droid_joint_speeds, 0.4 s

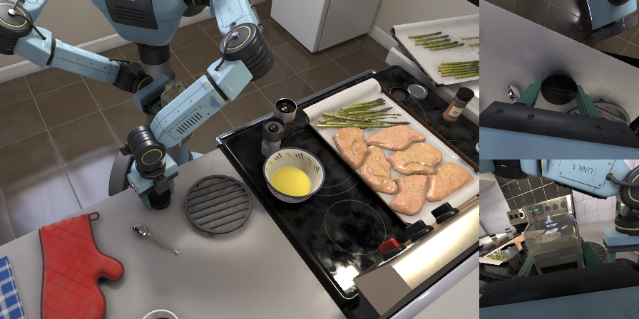R joints 93 -4 -127 114 -35 -63 -50, 328 214 166, 42 91 0, 91 -42 0, 63. L joints 99 29 -126 83 -77 60 102, 509 198 22, 0 1 -100, -80 60 0, 62. Torso joints 361. Camera 989 489 890, -60 -10 -79, -23 97 4

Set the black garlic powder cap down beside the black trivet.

[0.00, 0.00, 0.00, 0.00, 0.00, 0.00, 0.00, 0.52, -0.03, -0.01, -0.01, -0.02, -0.01, -0.02, 0.00, 0.53, 0.000]
